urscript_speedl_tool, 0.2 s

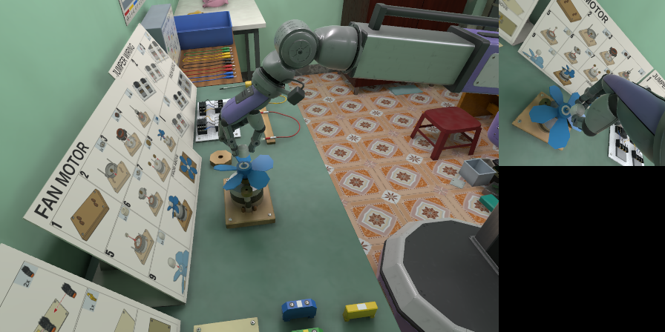R -41 385 510, 0 100 1, -100 0 -9, 18, tips 15 30 122, 23 63 123, 7 62 123, -8 29 64, -17 31 56. Base. Camera 538, -4 65 76, 100 7 0

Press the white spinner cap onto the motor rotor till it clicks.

speedl(in_tool([0.052, 0.006, 0.018, 0.00, 0.02, -0.02]), a=5)
rq_move(248)
set_thumb([0.000, 0.000, 0.000])
set_index([0.000, 0.000, 0.000])
set_middle([0.000, 0.000, 0.000])
set_ring([0.000, 0.000, 0.000])
set_little([0.000, 0.000, 0.000])
set_base([0.000, 0.000, 0.00])
